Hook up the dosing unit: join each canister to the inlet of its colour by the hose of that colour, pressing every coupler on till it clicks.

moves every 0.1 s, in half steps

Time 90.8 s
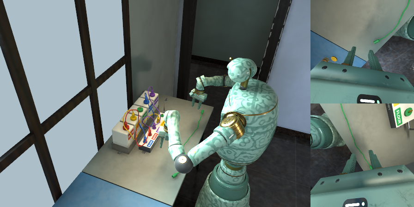C536 R582795643491600500418493557039e642762686 L522791531486598488598512485038e541751467

R554584589533478485500e571520494 L551596468480548501500
R554582589534480487500e570518490 L553592476480548506500
R557580590534482487500e570514490 L554590483480550509500
R557574590536486488500e565506490 L554586492480548513500
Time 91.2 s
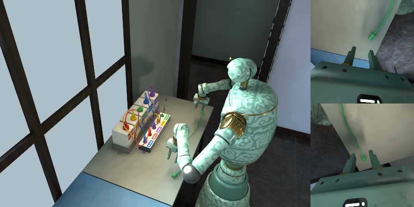C536 R593813662500597523410490542039e657765684 L533812525477595481585510448038e551766464

R555570586535488488500e556500491 L556580500482544517500
R547558572529488491500 L549564503485536515500
R534540552521492493500 L533544503489526510500
R519522531513496495500 L517526502495514507500
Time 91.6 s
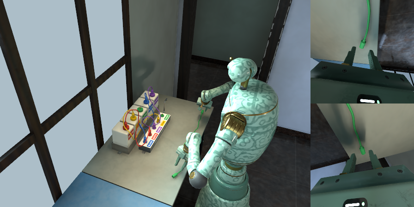C536 R603825677503590543406488532039e667765683 L544825526462590478567510426038e560776465

R507510514 L507512501499506503500
hold
hold
L500498500
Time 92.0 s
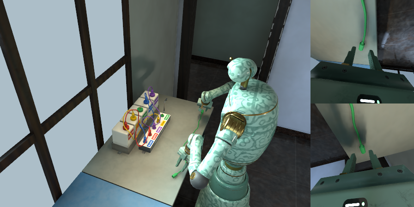C536 R604827679504589545406488531039e667764683 L545827526460589479564511424038e561776465

R501506506 L494504497500498500503
R502514517 L484512491
R504524529 L474524484
R506532537501500502500 L467534481
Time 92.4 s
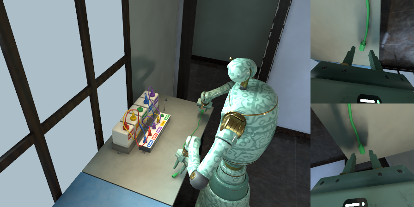C536 R605831683504589545406488531039e668764683 L540831523461589478565511425041e561775464

R505536531 L473538483
R502536517 L485536488
R501530506 L494530497500498500500
R501522502 L498520501
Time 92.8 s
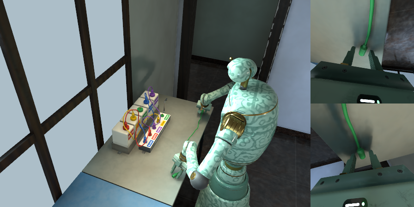C536 R605838687504589545406488531039e669765682 L537838522461589478566510425041e561774463

R502514499 L500512500
hold
L502504499
R502504499500500500461 L502504499500500500460
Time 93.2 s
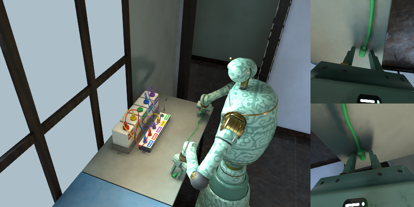C536 R605839687504589545406488531037e669766682 L537839522461589478566510425041e561774463

hold
R496502502
hold
hold
R498502501500500500500
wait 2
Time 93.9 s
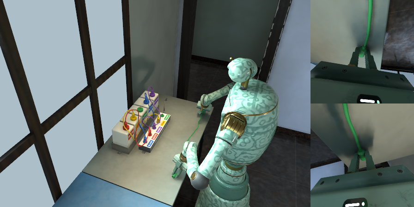C536 R605839687504589545406488531019e669766682 L538839521461589478566510425019e561775463

R497492499 L496492502
R496480497498502501500 L498478505502498499500
R489464488495506503500 L500456518507492496500
R482450474490512507500 L503436535515484494500e480492513
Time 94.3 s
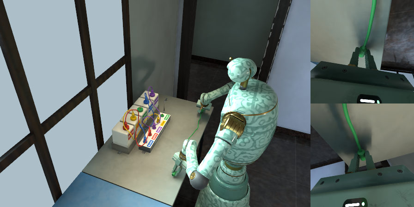C536 R604835686504590544407488533019e669764683 L537834523462590479568511427019e560774463

R467438454481520512500 L503420557522474491500e469496528
R455434440475528518500 L503412573527466488500e461498546
R448432432473532521500 L502412585530462489500e451494557
R447428430473536521500 L502412589533460489500
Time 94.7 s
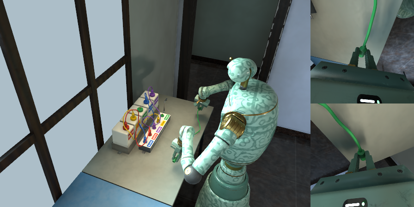C536 R595821674499596529417483553019e664764684 L538816538473596489584518448019e552773472

R446426431475538525500 L499410593533460489500
R444426437476538528500 L498412594532460492500
R443428440477536530500 L494414596531460495500
R441430443480536531500 L492416597532458497500e457464573
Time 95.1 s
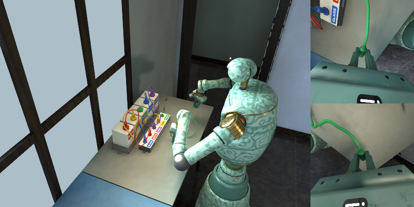C536 R584805660486598513439480576019e656764685 L537797558479598505596522481019e539764487

R437434450483536532500 L488418597533460498500e465468575
R434440456485536535500 L483420600532462501500e472470576
R429446463486534537500 L475424603534462505500e480474578
R425454469488534538500 L471428604535462506500e490482580
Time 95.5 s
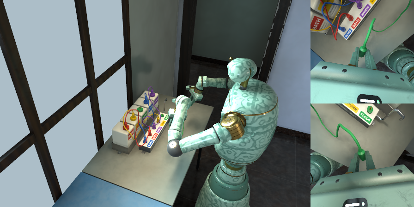C536 R569792651464593509467478592019e645766683 L533780580474594521596523515019e532757504

R420466477489532540500 L462434604537464510500e502494580
R418476487490532541500 L451440605536466513500e512506582
R419490497491530543500 L441452606537466514500e521518579
R420502506491530543500 L433466603540466515500e527524569
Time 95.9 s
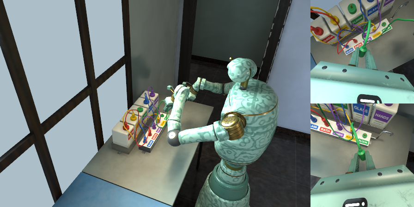C536 R551786647441580513496481598019e638776675 L523767603460584536586522545019e534757522

R420518515491528543500 L419484595541468517500e526526550
R420530524492526545500 L407500585542470519500e520520533
R424540531494526544500 L400518571543472521500e516520514
R428548536495524541500 L398534559543474521500e514522504
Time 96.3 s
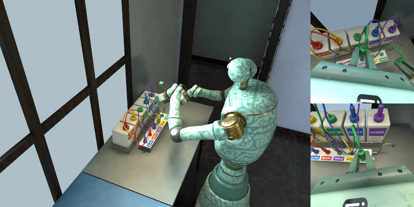C536 R534792652423560522522492597019e639785666 L504767623442567547571513569019e538760531

R440558532495518534500 L400544546542478519500e512520501
R450566526498512526500 L404548537536482517500e513516507
R465566519499508514500 L421544530525488514500e511506517
R479566511 L442538526514492509500
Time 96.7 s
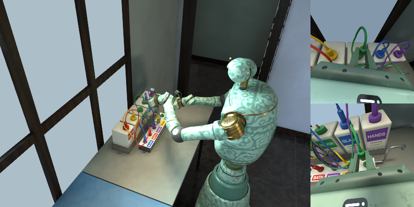C536 R522804657415545529533500594019e638790659 L484776632429547552559501580019e541762534

R488552507501500502500 L462526518506496503500
R493536504 L476516510
R498518501
L497504499
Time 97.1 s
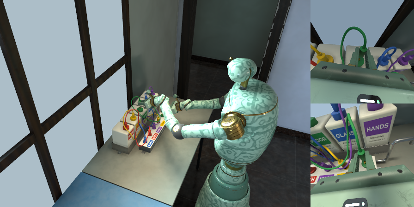C536 R519813658415544529533500594019e638791656 L478779635427544552558499582019e542760538

hold
hold
hold
hold
R500506500501500497500 L501504497498500501500
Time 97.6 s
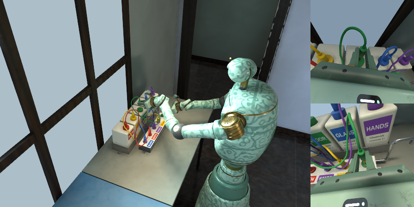C536 R520813658415544529533500594019e638791656 L478780635427544552558499581019e542761538

R500512500 L501512497497500499500
R500518500499500498500 L502518499
R502524499498500496500 L504522498497500499500
R502524499 L504522498497500499500
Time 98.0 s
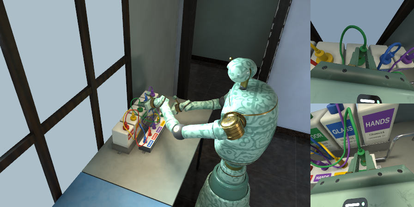C536 R519817658416546529533500594019e637791656 L478784635427546551558501582019e542762538

R502518499 L502518499
R502514499 L500514500
R500510500 L500508500
hold
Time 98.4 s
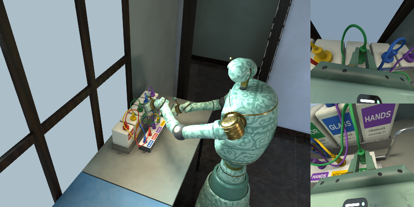C536 R520820658416546529533500594019e637792655 L479786635427546551558501581019e543762539

R500506500 L500506500
hold
hold
R500516500 L500518500
R500524500 L502530499
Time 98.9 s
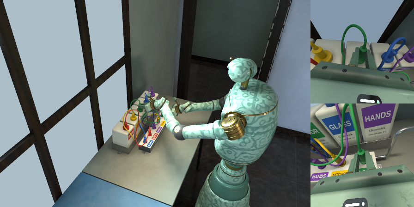C536 R519820658416545529533500594019e637792654 L479787635427545551558501581019e543763539

R501530502 L500538500
R501534502 L500544500497500495500
R501540502 L500550500
R501544502 L498556501
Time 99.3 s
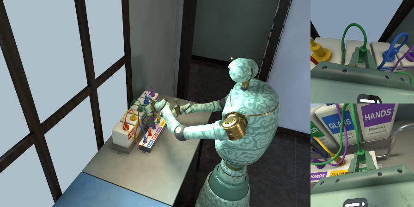C536 R520821658415543530533500594019e637793653 L479789635426542552558501581019e544764539

hold
hold
R500524500 L500532500
R500512500e498494513 L500516500e493494495
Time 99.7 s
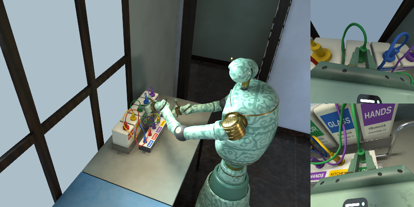C536 R520822658415543530533500594019e638793653 L479789635426542552558501581019e544764539

R500504500 L500506500
R500498500 L500496500
R500496500
hold
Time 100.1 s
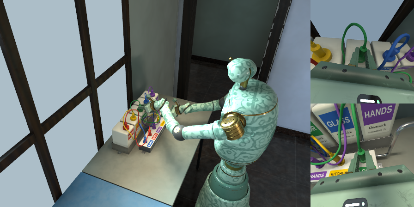C536 R519822658416546529533500594019e637792655 L479789635428546551558501581019e543763538

L502496499
hold
R500496500500500500520 L502496499500500500520
hold
hold
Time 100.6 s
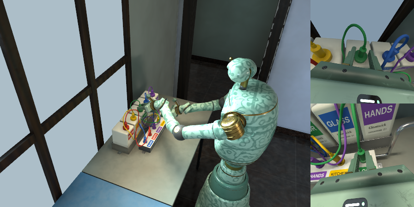C536 R519822658416546529533500594019e637792655 L479788635428546551558501581039e543763538

hold
hold
hold
R504502498 L502500499
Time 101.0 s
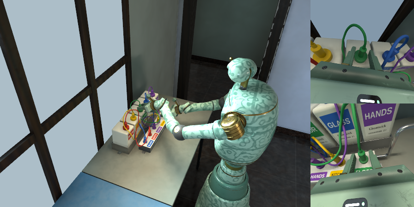C536 R519821658416546529533500594039e637792655 L479788635428546551558501581039e543763538

R506498499 L504498498
R512492496 L506494494
R522482491 L516486487
R535468486 L528478481
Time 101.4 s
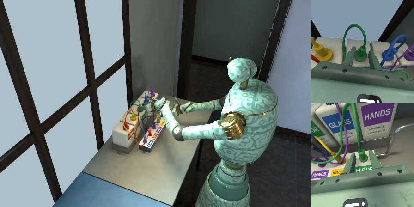C536 R522819657416546529533500594039e639792655 L480787634428546551558501581039e543764537

R550448483 L539466471
R560432482 L544454463
R568422487e549488524 L548446454e493514456
R571420497 L550440444
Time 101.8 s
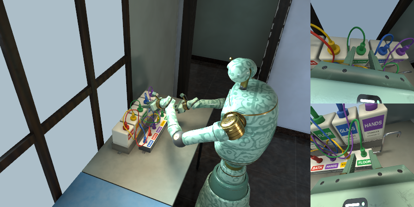C536 R534806654416546529533500594039e649791659 L489777626428546551558501581039e542768528

R576422512498500496500 L546440433497500495500
R580426528498500492500 L544444425494500492500
R581434541494500485500 L540450418488500486500
R581440550492500477500e545426571 L538454414485500481500e490496473
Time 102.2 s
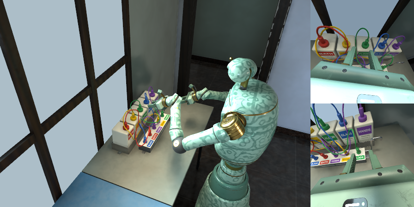C536 R552790660419552528533501594039e661783669 L499765610431553549558500581039e541770519

R578446554490500473500e541408578 L537460415483500477500e488490481
R572452550490502473500 L532464420483500477500
R556462538492502477500 L524472438485500481500
R536474526496500484500 L515480460489498488500
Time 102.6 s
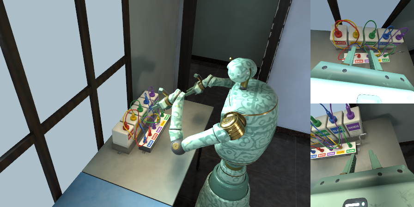C536 R567780670430568524533500594039e669764683 L506758593440568543559500581039e539768515

R518486513498500492500 L508488480494498494500
hold
R501498502
hold
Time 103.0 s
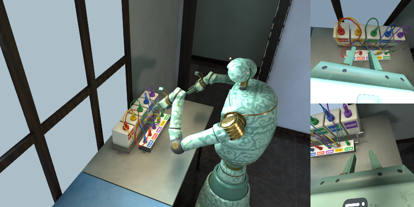C536 R569779671433570523533500594039e671759685 L507756591442570541558501581039e538767515

hold
hold
L503500501
hold
hold
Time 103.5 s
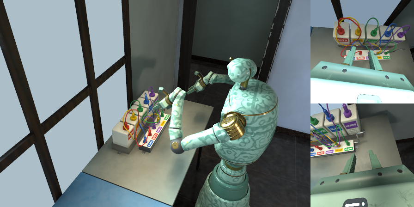C536 R569779672433570523533500594039e671759685 L507756591442570541558501581039e538767516

hold
hold
hold
L500500500
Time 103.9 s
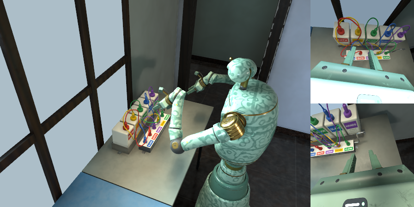C536 R569779671433570523533500594039e671759685 L507756591442570541558501581039e538767516

hold
hold
hold
hold
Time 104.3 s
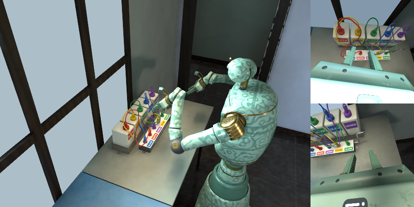C536 R569779671433570523533500594039e671759685 L507756591442570541558501581039e538767516

done
